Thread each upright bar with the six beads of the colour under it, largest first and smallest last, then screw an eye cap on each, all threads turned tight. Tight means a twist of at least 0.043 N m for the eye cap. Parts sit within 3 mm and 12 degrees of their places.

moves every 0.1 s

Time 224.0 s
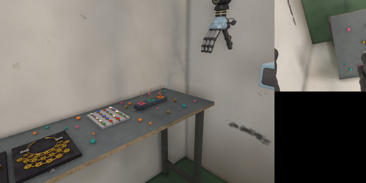C518 R623529537500600500407500463152t500408676i530590678m500590678r470590678e659390453

hold
B500500501
B501500504
B501500509
B502500514
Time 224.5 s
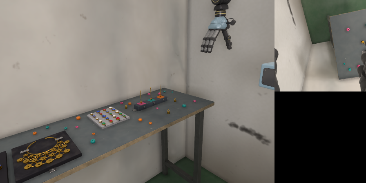C518 R621529537500600500407500462152t500408676i530590678m500590678r470590678e659390453

B502500519
B504500523
R499500500 B504500528
B505500533
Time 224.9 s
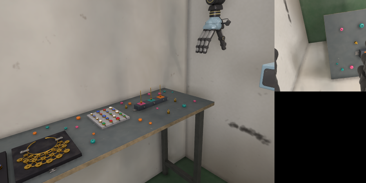C518 R612529535500600500410500457152t500408676i530590678m500590678r470590678e654390453

B505500537
B506500541
B506500545
B507500550
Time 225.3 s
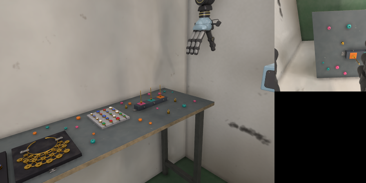C518 R597529530500600500415500448152t500408676i530590678m500590678r470590678e646390453

R499500499 B508500553
B509500557
B509500561
B509501565
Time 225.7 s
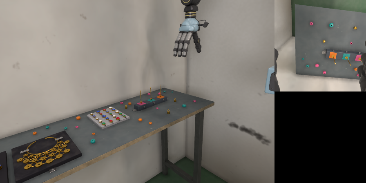C518 R571529518500600500425500434152t500408676i530590678m500590678r470590678e634390450

B509501567
B510501570
B511501573
B511501576
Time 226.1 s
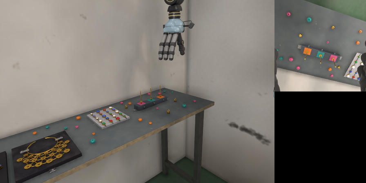C518 R546529499500600500439500421152t500408676i530590678m500590678r470590678e621390445

B511501578
B511501580
B512501582
B512501584
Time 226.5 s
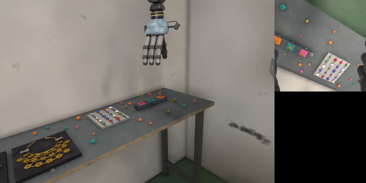C518 R525529476501600500455500411152t500408676i530590678m500590678r470590678e607390436

R500500499 B513501586
B513501588
B513501588
B512501589
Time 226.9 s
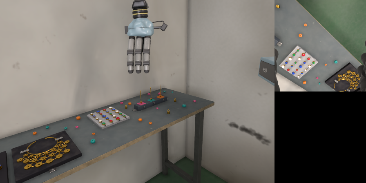C518 R505529442501600500478500402152t500408676i530590678m500590678r470590678e594390423

B513501589
B513501590
B513501590
B513501590
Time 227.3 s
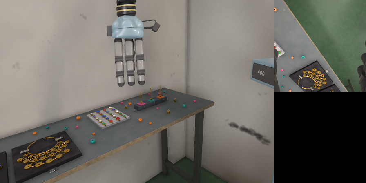C518 R493529398501600500506500400152t500408676i530590678m500590678r470590678e585390407

B513501589
B513501588
B512501588
B512501587
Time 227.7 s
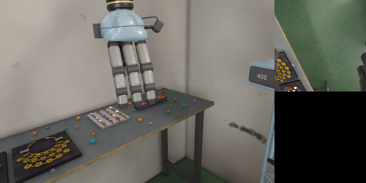C518 R494529359501600500530500405152t500408676i530590678m500590678r470590678e580390389

B512501585
B512501583
B512501581
B512501579
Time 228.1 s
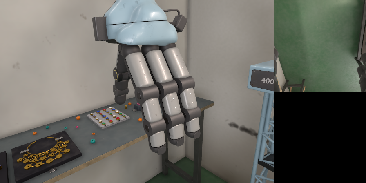C518 R503529322501600500552500414152t500408676i530590678m500590678r470590678e580390372

B511501576
B510501574
B510501571
B510501568
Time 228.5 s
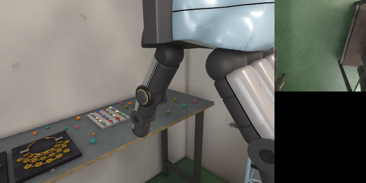C518 R516529295500600501566500425152t500408676i530590678m500590678r470590678e583390356

R499500500 B510501565
B509501562
B508501558
B507501554
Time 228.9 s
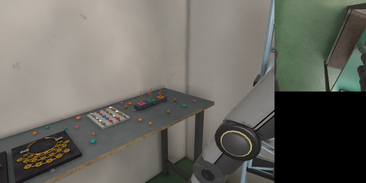C518 R535529269500600501580500440152t500408676i530590678m500590678r470590678e588390344

B507501550
B507501546
R499500501 B506501542
B505501538
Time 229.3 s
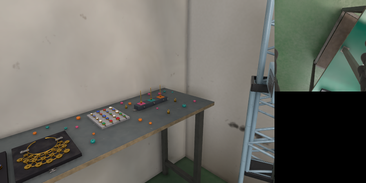C518 R550529254500600501587500451152t500408676i530590678m500590678r470590678e593390336

B505501533
B504501529
B504501524
B503501520
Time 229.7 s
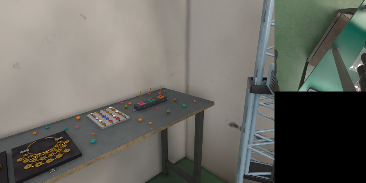C518 R561529246500600501591500459152t500408676i530590678m500590678r470590678e597390331

B502501515
R499500500 B501501511
hold
hold
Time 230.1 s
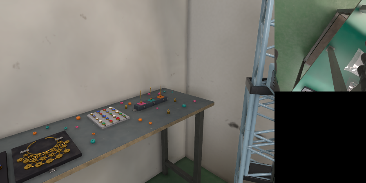C518 R565529243500600501592500462152t500408676i530590678m500590678r470590678e598390329

B501501496
B502501490
B504501482
B505501476
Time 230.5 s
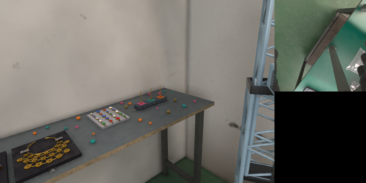C518 R562529244500600501591500460152t500408676i530590678m500590678r470590678e597390329

R499500501 B507501471
B508500465
R499500501 B509500459
B511500453
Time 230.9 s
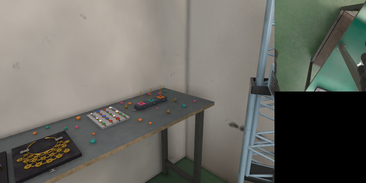C518 R548529249500600500588500452152t500408676i530590678m500590678r470590678e591390330

B512500449
B513500443
R499500500 B514500438
B515500434
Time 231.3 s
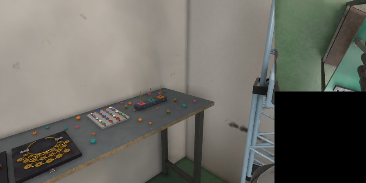C518 R527529258500600500580500440152t500408676i530590678m500590678r470590678e581390333

B516500429
B517499424
B518499420
R499500501 B519499416
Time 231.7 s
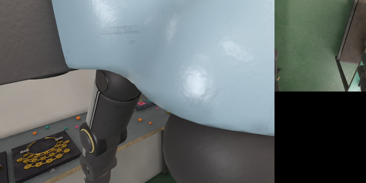C518 R502529275500600500567500426152t500408676i530590678m500590678r470590678e569390338

B520499414
B520499411
B521498408
B521498406
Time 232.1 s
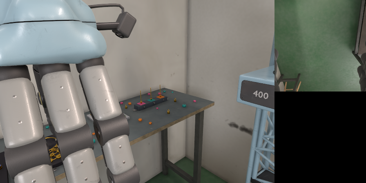C518 R476529301500600500549500413152t500408676i530590678m500590678r470590678e556390348

B522498405
B521498405
B522498405
B522498405
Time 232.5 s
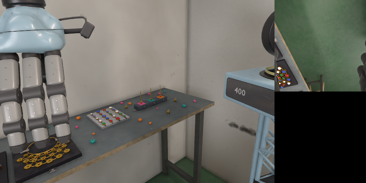C518 R456529336501600500526500403152t500408676i530590678m500590678r470590678e545390361

B522498406
B521498406
B521498408
B521498410
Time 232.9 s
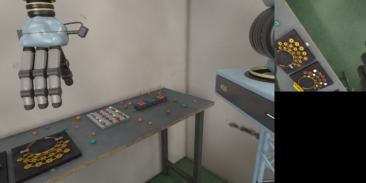C518 R445529374501600500501500400152t500408676i530590678m500590678r470590678e537390377

B520498413
B520498415
B519498418
B519498422
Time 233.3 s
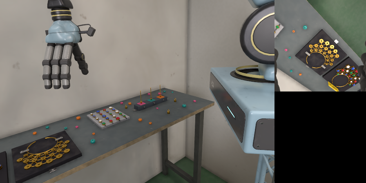C518 R443529411501600500478500402152t500408676i530590678m500590678r470590678e534390393

B517498426
B517498430
B515498434
B515498439
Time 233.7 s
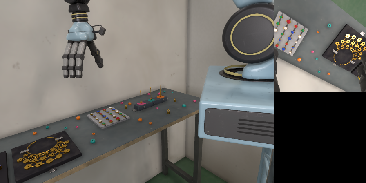C518 R449529442500600500459500409152t500408676i530590678m500590678r470590678e534390407

R500500499 B513498444
B513499450
B511499455
B510499460
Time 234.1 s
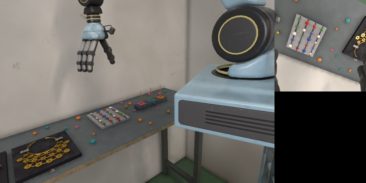C518 R456529462500600500448500415152t500408676i530590678m500590678r470590678e535390417

B508499464
B507499470
R499500499 B506499476
B505499481
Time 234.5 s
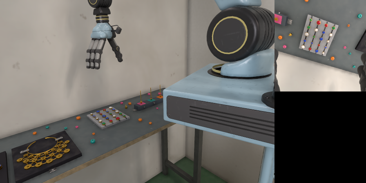C518 R463529477500600500439500421152t500408676i530590678m500590678r470590678e537390423

B503499487
B501499493
R500499499
hold
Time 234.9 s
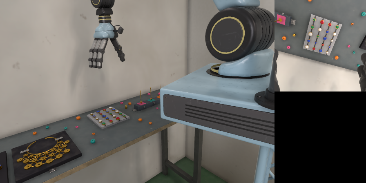C518 R465529480500600500437500422152t500408676i530590678m500590678r470590678e538390424

hold
hold
B500500500
Ri500506497r500506497
Ri500517492r500517492
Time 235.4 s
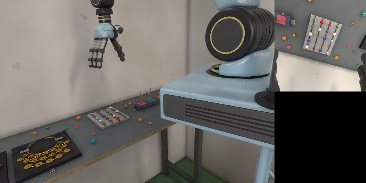C518 R465529480500600500437500422152t500408676i530590678m500590678r470590678e538390424

Ri500522488r500522488
Ri500522487r500522487
Ri500518488r500518488
Ri500514489r500514489
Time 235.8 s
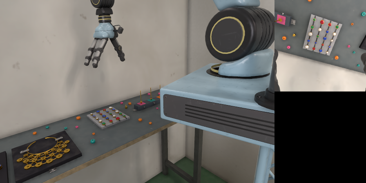C518 R465529480500600500437500422152t500407676i530616664m500590678r470616664e538390424

hold
hold
R504501505t500502500m500499500
R509503511500501500500t500505500m500495500
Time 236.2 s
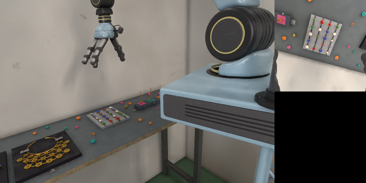C518 R465529480500600500437500422152t500408676i530624657m500590678r470624657e538390424

R516508519500503500500t500508500m500492500
R520514524500504500500t500510500m500490500
R522517527500504500500t500511500m500490500
R522518527500504500500t500509500m500489500
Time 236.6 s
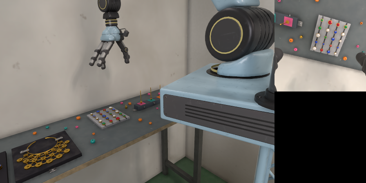C518 R472534490500600499434500425137t500419676i530625657m500579679r470625657e538392429

R522518526500504500500t500507499m500489499
R522519526501504500500t500506499m500490499
R522519527501505500500t500506499m500490499
R522519526500505500500t500507500m500490500
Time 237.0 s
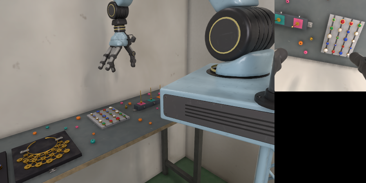C518 R479540499500600500430500428118t500426676i530625657m500567678r470625657e538395437

R522519526500505500500t500508500m500489500
R522519526500505500500t500509500m500488500
R522519526501505500500t500509500m500488500
R521520526501505500500t500509500m500488497
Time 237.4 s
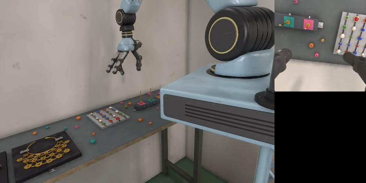C518 R488549511500600499425500434094t500435676i530625657m500552678r470625657e539400445

R521520526501505500500t500509500m500488491
R522520526500505500500t500509500m500488487
R522519526500505500500t500509500m500490486
R522520525501506500500t500509499m500491490
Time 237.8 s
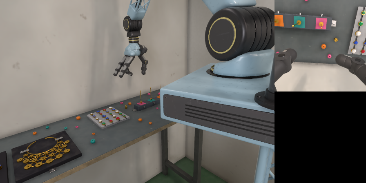C518 R497557522500600499420500440068t500445676i530625657m500536665r470625657e540405454

R520520525501506500500t500510495m500497495
R521520525501505500500t500511490m500497499
R522521526500505500500t500511486m500498500
R522521526500505500500t500511486
